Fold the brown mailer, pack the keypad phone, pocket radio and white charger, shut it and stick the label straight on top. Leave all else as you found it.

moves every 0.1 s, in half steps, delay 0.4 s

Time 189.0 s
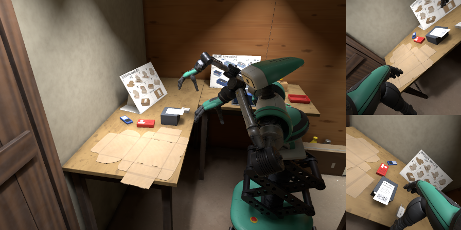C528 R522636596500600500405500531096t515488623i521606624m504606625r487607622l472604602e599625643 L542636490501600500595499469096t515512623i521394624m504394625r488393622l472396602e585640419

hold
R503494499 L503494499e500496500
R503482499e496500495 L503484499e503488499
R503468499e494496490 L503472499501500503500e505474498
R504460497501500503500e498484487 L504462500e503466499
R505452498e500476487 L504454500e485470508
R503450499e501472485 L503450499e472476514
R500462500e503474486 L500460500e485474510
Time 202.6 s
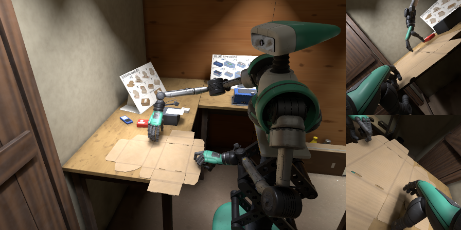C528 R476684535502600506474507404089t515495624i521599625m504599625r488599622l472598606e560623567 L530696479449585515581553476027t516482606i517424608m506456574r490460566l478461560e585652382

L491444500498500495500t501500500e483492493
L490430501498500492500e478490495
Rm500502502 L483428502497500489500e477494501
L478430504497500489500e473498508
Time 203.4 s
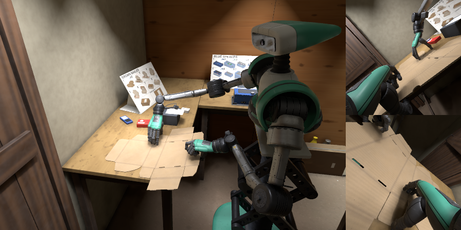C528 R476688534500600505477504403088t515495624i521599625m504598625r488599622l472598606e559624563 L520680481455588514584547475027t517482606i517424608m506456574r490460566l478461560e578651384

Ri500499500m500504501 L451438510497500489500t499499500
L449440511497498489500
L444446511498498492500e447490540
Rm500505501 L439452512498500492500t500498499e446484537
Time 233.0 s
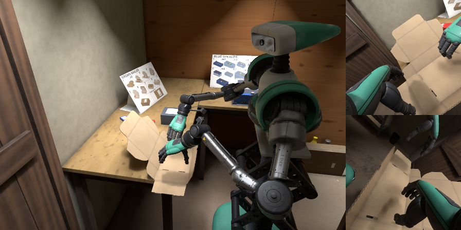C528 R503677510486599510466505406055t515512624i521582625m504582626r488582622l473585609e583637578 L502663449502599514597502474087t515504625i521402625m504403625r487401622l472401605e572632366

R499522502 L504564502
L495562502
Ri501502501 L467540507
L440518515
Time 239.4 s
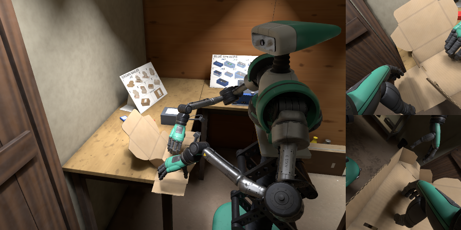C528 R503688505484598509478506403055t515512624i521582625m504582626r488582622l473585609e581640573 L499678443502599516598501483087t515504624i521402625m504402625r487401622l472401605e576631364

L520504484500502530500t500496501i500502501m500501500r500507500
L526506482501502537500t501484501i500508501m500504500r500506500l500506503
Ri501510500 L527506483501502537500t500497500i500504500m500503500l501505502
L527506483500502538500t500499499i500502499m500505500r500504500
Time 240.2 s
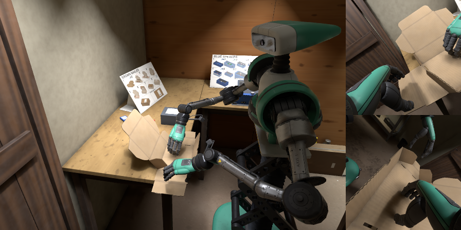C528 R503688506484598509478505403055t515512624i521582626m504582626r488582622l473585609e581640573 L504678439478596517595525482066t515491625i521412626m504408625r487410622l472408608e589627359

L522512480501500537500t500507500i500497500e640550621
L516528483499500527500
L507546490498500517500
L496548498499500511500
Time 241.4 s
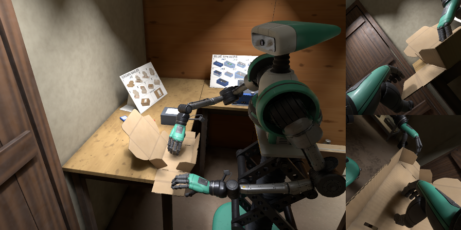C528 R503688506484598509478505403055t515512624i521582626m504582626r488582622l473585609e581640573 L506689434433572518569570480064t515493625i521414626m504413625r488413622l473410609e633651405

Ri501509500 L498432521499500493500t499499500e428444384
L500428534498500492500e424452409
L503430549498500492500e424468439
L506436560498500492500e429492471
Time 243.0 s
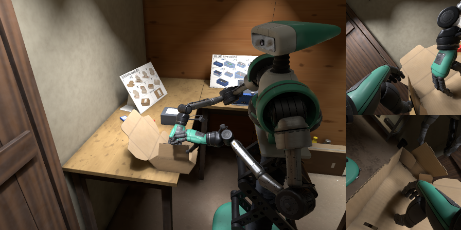C528 R503688505484598509478505403056t515512624i521584625m504582626r488582622l473585609e581640573 L507658469440579516576562478064t514492623i521413626m504413625r488413622l473410609e598653384

Ri501501501 L490518442e516454454
Ri501501501 L491524445
L490526451501500503500t500501500
Ri501500501 L493528458500500504500t499501500
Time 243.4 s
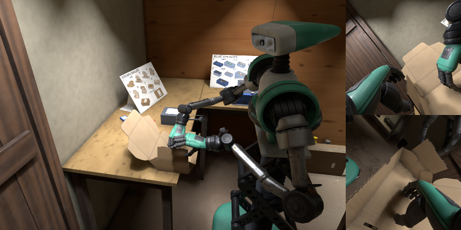C528 R503688505484598509478505403056t515512624i521584625m504582626r488582622l473585609e581640573 L506658460440579516576562478064t516492624i521413626m504413625r488413622l473410609e600647375

Ri501500500 L494528465500498504500
L495524468
L498516465
L500512454500500500500e525474486
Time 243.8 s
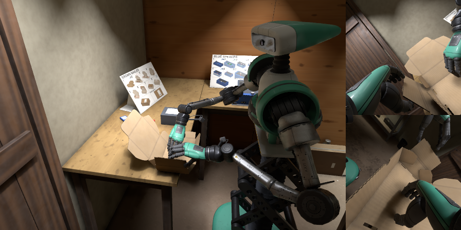C528 R503688505484598509478505403056t515512624i521583626m504582626r488582622l473585609e581640573 L504662448440578517575563479064t516493624i521413626m504413625r488413622l473410609e604638367

L498508444e526468485
Ri501499500 L495506450e522474489
L496502470
hold
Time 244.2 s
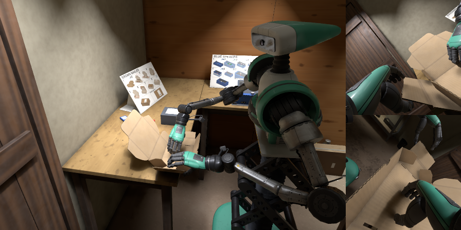C528 R503688505484598509478505403056t515512624i521583625m504582626r488582622l473585609e581640573 L503667440438577517574564479065t515493624i521413626m504413625r488413622l473410609e611636367

hold
Ri501499501
Ri501498501
L497502501
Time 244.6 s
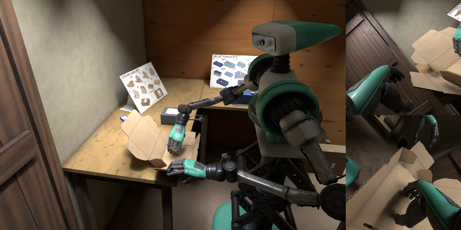C528 R503688505484598509478505403056t515512624i521583625m504582626r488582622l473585609e581640573 L503668431438576517574564479065t515493624i521413626m504413625r488413622l473410609e615630364

L496502503
hold
hold
hold
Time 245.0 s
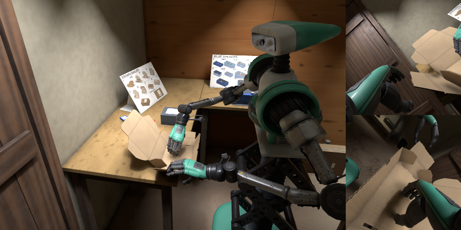C528 R503688505484598509478505403055t515512624i521583626m504582626r488582622l473585609e581640573 L503668431438576517574564479065t515493624i521413626m504413625r488413622l473410609e615630364

Ri501498500 Le516516517
Le534534539
L497498501e540540549
Le536536551
Le531530548
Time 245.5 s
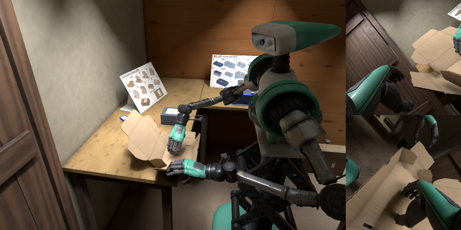C528 R503688505484598509478505403055t515512624i521582626m504582626r488582622l473585609e581640573 L502668431438576517574564479065t515493624i521413626m504413625r488413622l473410609e615631364

L498500499e525526546
Ri500497500 L498500499499500502500e523524542
L498500499e520522543
Le518520542
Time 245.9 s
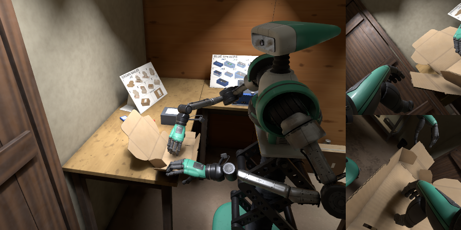C528 R503688505484598509478505403055t515512624i521582625m504582626r488582622l473585609e581640573 L502668431438577517574564479065t515493624i521413626m504413625r488413622l473410609e622638373

Le516518543
L498500499500498500500e515518544
R502508505t500497500i501501501m500503500r500503500l500503500 L497498501498502499500t500497500i500503500m500503500r500503500l500504500e508514532
R502496505t500491500i501507501m500509500r500509500l500505500 L494488511490514497500t500495500i500504500m500505500r500505500l500505500
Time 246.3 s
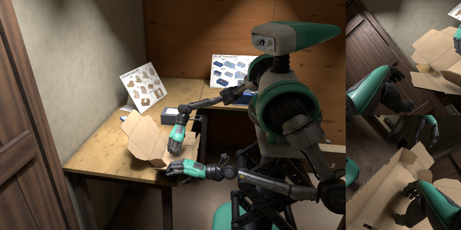C528 R503688505484598509478505403055t515512624i521582625m504582626r488582622l473585609e581640573 L502668431438576517574564479065t515493624i521413626m504413625r488413622l473410609e627643383

R502480505t500486500i502515500m500514500r500514500l500509498 L491478520483524493500t500499500i500499500m500501500
R499456502t500487500i502517499m500513500r500513500l500508498 L490474522481530492500t500491500i500504500m500502500
R506440506500504500500i500510499l500508497 L492472523481532492500t500498500i500502500m500501500
R535440528498514499500i499502500 L494472524481532492500t500493500i500505500m500503500
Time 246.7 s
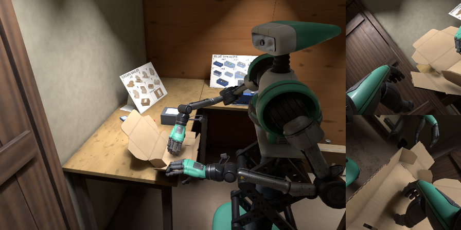C528 R503688505484598509478505403056t515511624i520583625m504582625r488583622l473585609e581640573 L502668431438577518574564479064t515493624i521414626m504414625r488413622l473411609e630647391

R561448551495524497500 L493474526481530492500t499502500i500501500m500501500
R567458557493532496500 L495476527481530492500
R555468550491536495500 L496480529481530492500i500499500
R538480539491538495500 L493486530483532493500t500502500
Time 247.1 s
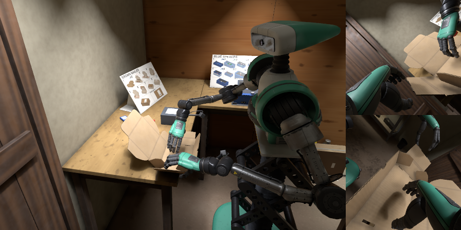C528 R504680506484598510477507403086t515497624i522600625m504597626r488598622l473596607e581638575 L501663436446582519570556456054t516486624i521418626m504417625r488417622l473415609e617641374

R526488528491538495500 L491492534483532493500
R519492524491538495500 L494496537481530492500e412448487
R515496522491536495500 L494502540481530492500e423478504
R512498520490536497500 L496514546481530492500
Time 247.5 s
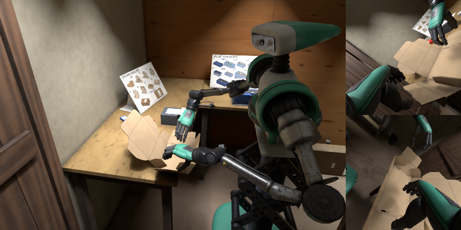C528 R516671517488599508456502410087t515496624i521598626m504598626r488598622l473598606e595633587 L500658441455587518560545434054t515487625i521419626m504418625r488417622l473415609e598628359

R511498517490538497500 L496524550481530492500
R509498516491538495500 L497532560483532493500
R506500514491536495500 L499540565483532493500
R505502516491536495500 L500546568483530493500
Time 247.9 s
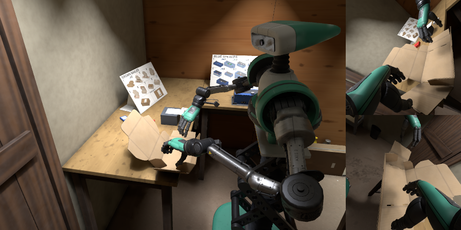C528 R521669521492600505435499424087t515496624i521598626m504598626r488598622l473598606e604630592 L499657448463591515547533418055t515488625i521418626m504418625r488418622l473415609e579617356

R506502514491538495500 L500548568480530494500
R504502514492538498500 L500548568480530494500
R504502514492538498500 L501546566481530492500
R506502514491536495500 L502546567483530493500
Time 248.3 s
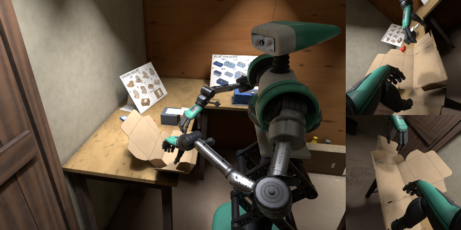C528 R523668525496600498415496447087t515496624i521598626m504598626r488598622l473598606e610629594 L498665460472596509525516405055t515488625i521418626m504418625r488418622l473415609e566629366

R507502513491536495500 L501548562484528496500
R507502513493538496500 L501548541488520496500
R507504513493538496500 L500546521495510497500
R504510514490536497500 L501544507
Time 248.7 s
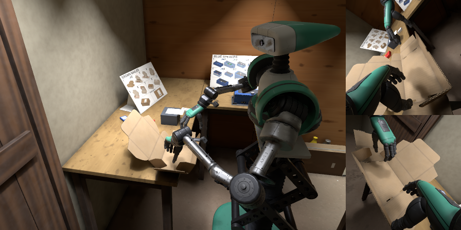C528 R524669528497600493404495474087t515496624i521598626m504598626r488598622l473598606e614630593 L498676474479598501503501400055t515488625i521418626m504418625r488418622l473415609e555638382

R505524512492532498500e513512489 L502536501
R503562506496520498500e515518485 L501520498
R494588503 L500518496497500501500
R465564506
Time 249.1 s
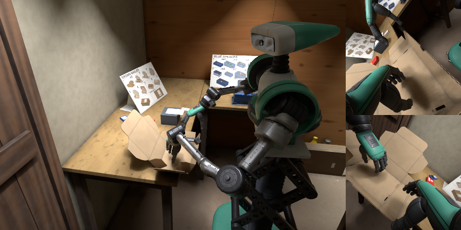C528 R525670531497599487400498502087t515496624i521598626m504598626r488598622l473598606e617632592 L498686484482598495488493401055t515488625i521418626m504418625r488418622l473415609e549641394

R440524506 Li501497501
R426504499500500500500 Li502496501
R428502486 Li502495501
R439500465
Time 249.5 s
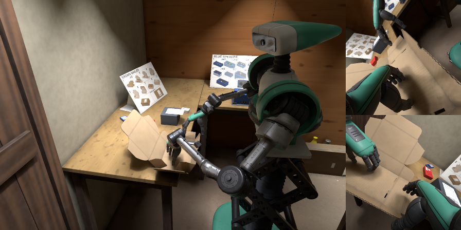C528 R526681533496598483402499517087t515496624i521598626m504598626r488598622l473598606e620636589 L499689484481598497488495401054t515488625i520420625m504418625r488418622l473415609e550642395

R455500449 Li502494501
R473500436
R487500436 Li502493501
R493500446t503501501
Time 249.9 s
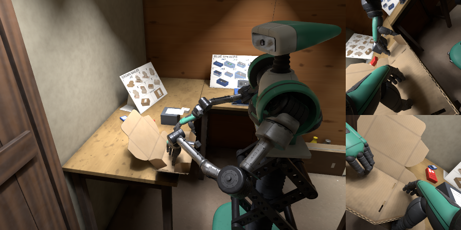C528 R512684532497598483401500517088t515495624i521598626m504598626r488598622l473598606e610643583 L499689485481598497487495401054t515488625i520421625m504418625r488418622l473415609e550642395

R497500467 Li502493501
R501500498 Li502492500
R505500525t503500500
R507502551e521478536 Li501492500
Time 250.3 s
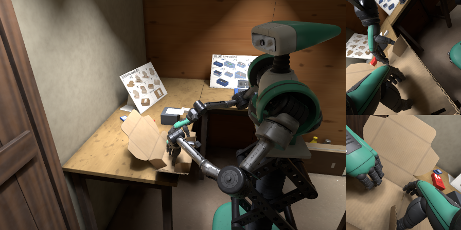C528 R506684520497599483401500517087t513496624i521598626m504598626r488598622l473598606e601649573 L499689484481598498487495401054t515488625i521420625m504418625r488418622l473415609e550642395

R510502569
R515500583t500499500 Li501492501
R518500589t499499500
R516500597t498499500
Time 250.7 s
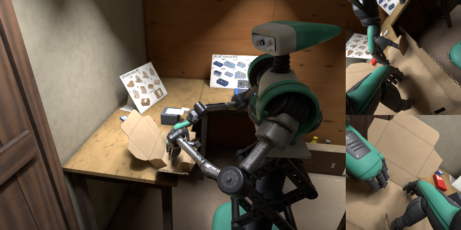C528 R506684518496599483402499517086t516497625i521598626m504598626r488598622l473598606e601650572 L498689484481598498488495401055t515488625i521419625m504418625r488418622l473415609e550642395

R506500594
R476500569 Li502491501
R450502541
R437500528
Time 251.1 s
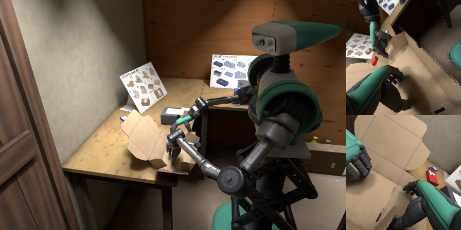C528 R509684535496598483402499517087t517496625i521598626m504598626r488598622l473598606e609642583 L498689484481598498487495401055t515488625i521419625m504418625r488418622l473415609e550642395

R439500521 Li502490500
R437500503
R442500478
R455502440 Li501490500
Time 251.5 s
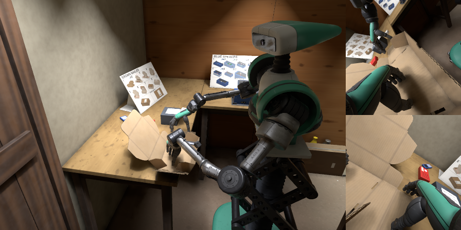C528 R506684549496598483401499517087t515495625i521598626m504598626r488598622l473598606e610637588 L499689484481598497488495401055t515488625i521420626m504418625r488418622l473415609e550642395

R474502422
R500500445 Li501489500
R521498482
R544502499e534494521
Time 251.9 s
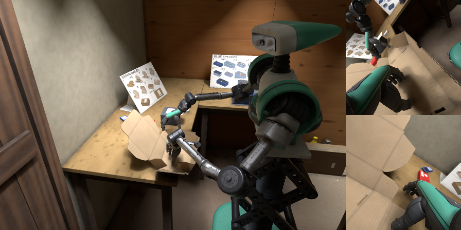C528 R493684550497598483401500517087t515495625i521598626m504598626r488598622l473598606e599640583 L498689484481598497488495401055t515488625i521419625m504418625r488418622l473415609e550642395

R558504497e545490526
R564506491
R560504489i500497501
R560504489 Li502489500
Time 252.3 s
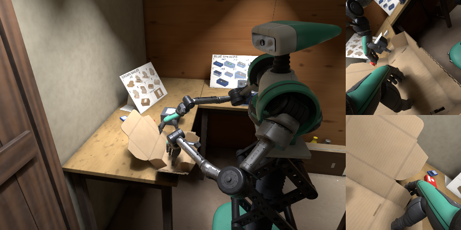C528 R492684539496599483402499517088t515495625i521598626m504598626r488598622l473598606e596644578 L498689484481598498487495401055t515488625i521418625m504418625r488418622l473415609e550642395

R552502487
R525500470i500497500
R496500452
R479502439
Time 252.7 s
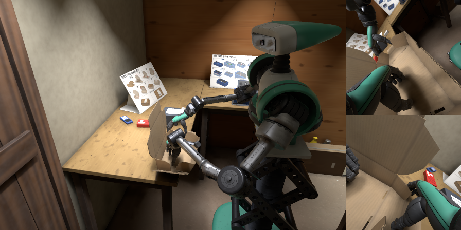C528 R505684537496598483402499517088t515495625i521599625m504598626r488598622l473598606e606642583 L498689484481598497487495401055t515488625i521419625m504418625r488418622l473415609e550642395

R473502436
R478502436i500501500
R486500438 Li502489501
R489500444t502501500i501502500
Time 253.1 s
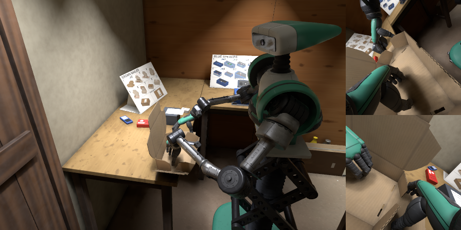C528 R511684531496598483402499518086t515495625i521596626m504598626r488598622l473598606e609643582 L498689484481598497488495401055t515488625i521419625m504418625r488418622l473415609e550642395

R491502457 Li502488501
R494502474t502502500i501499500m500499500
R496502491t501506501i500496501m500498500
R499502511t501505501i500497501
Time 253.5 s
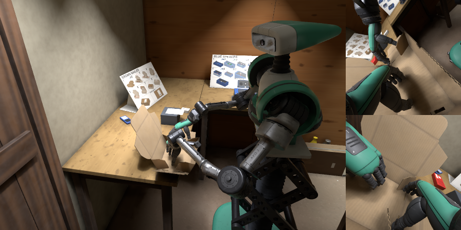C528 R507684518496599483402499517086t513496625i520596626m504598626r488598622l473598606e601649572 L498689484481598497487495401055t515488625i521419625m504418625r488418622l473415609e550642395

R502500526t501502500i500499500e507490520 Li501488499
R504502539t500498500i500502500e515484531
R506502548t500496499i500503499m500501500
R507500554
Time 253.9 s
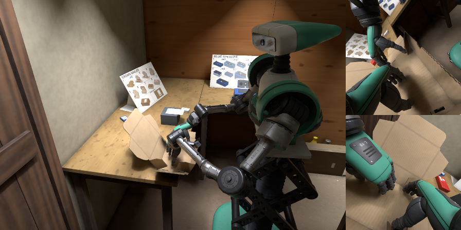C528 R506684511496599483402499517082t514499625i521595626m504597626r488598622l473598606e598652568 L498689484481598498487495401055t515488625i521418626m504418625r488418622l473415609e550642394

R508500557
R507502558t500498500
R507502554i500501500 Li502488500
R504502534t500497500i500502500m500501500
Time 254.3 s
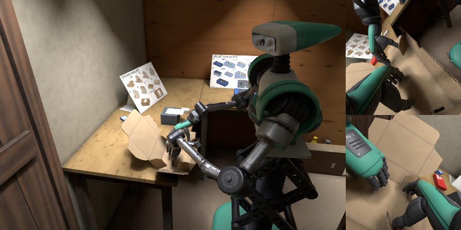C528 R507684518496599483402499517080t515500625i521595626m504596626r488598622l473598606e601649573 L498689484481598498487495401055t515488625i521418625m504418625r488418622l473415609e550642394

hold
hold
hold
hold
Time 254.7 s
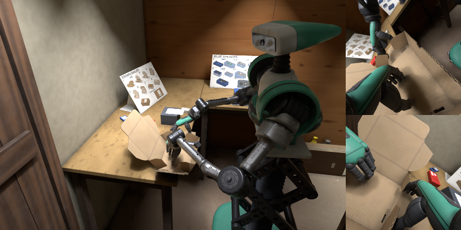C528 R509684530496598483401499517084t515498625i521596626m504597626r488598622l473598606e607644581 L498689484481598497487495401055t515488625i521418625m504418625r488418622l473415609e550642394

hold
R496502503
hold
hold
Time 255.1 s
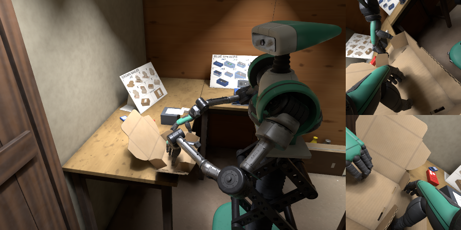C528 R509684531496598483402499517088t515495625i521598626m504598626r488598622l473598606e608643581 L498689484481598497487495401055t515488625i521418625m504418625r488418622l473415609e550642394

R500500504
R509492525
R523480551
R536466560
R541460554
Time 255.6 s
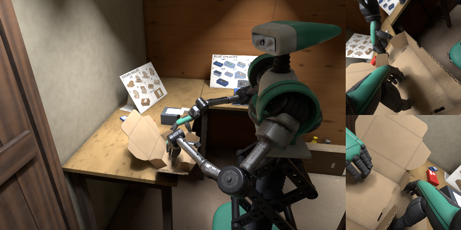C528 R509684532496598483402499517088t515495625i521598626m504598626r488598622l473598606e608643581 L498689484481598497487495401055t515488625i521418625m504418625r488418622l473415609e550642394

R526472532
R507492513
hold
hold
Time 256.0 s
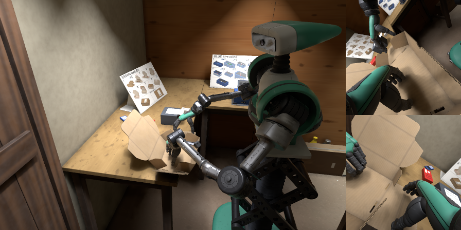C528 R513681538496599483402499517088t515495625i521598626m504598626r488598622l473598606e614637588 L498689484481598498487495401055t515488625i521418625m504418625r488418622l473415609e550642394

R511504506506500514500t500501500i500498500m500498500r500498500l500498501
R524506511511500531500t500507500i500492500m500492500r500493500l500493503
R531506510512498536500t500511500i500489500m500489500r500489500l500492503
R530506507512498536500i500496500m500495500r500496500l500496502
